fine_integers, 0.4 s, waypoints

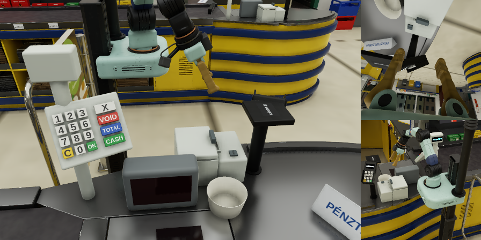R 243 -307 322, 45 2 -89, -2 100 1, 70. Camera 103 -988 651, 8 83 -55, 100 -9 0
24341,-30655,32232,-219,26767,238,6990

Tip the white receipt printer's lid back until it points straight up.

24619,-31553,31047,-30,27182,31,6990
